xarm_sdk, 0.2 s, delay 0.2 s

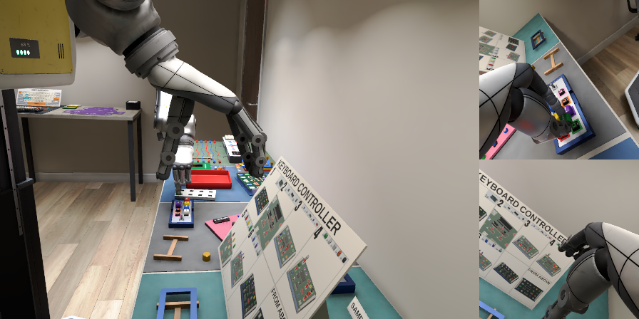R 625 -260 343, 4 2 -100, 91 41 5, 104, tips 9 -10 133, 25 112 135, 7 113 135, -11 113 131. L 353 280 67, 3 -4 -100, -35 93 -5, 3, tips 16 -37 135, 17 -63 136, 7 -48 73, -11 -45 65. Base. Camera 753 -665 480, -20 94 -28, 97 22 6
right.set_servo_cartesian([625.3, -259.5, 342.6, 177.2, -0.1, 114.1])
right.set_gripper_position(850)
right.move_thumb(8.8, -10.0, 133.1)
right.move_index(24.9, 112.3, 134.9)
right.move_middle(6.5, 112.7, 135.3)
right.move_ring(-11.4, 113.1, 131.3)
left.set_servo_cartesian([353.0, 280.1, 67.2, -177.1, 0.5, -159.2])
left.set_gripper_position(21)
left.move_thumb(16.2, -36.5, 134.8)
left.move_index(17.3, -63.0, 135.5)
left.move_middle(6.7, -47.7, 73.5)
left.move_ring(-11.0, -44.9, 64.5)
base.move(0.0, 0.0, 0.0)

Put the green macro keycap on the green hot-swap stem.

right.set_servo_cartesian([625.4, -259.6, 342.5, 177.2, -0.2, 114.1])
left.set_servo_cartesian([353.9, 279.1, 57.8, -177.5, -0.1, -158.4])
left.set_gripper_position(0)
left.move_thumb(17.1, -42.9, 132.6)
left.move_index(18.0, -57.7, 134.0)
left.move_middle(6.6, -47.5, 73.8)
left.move_ring(-10.9, -44.9, 64.4)
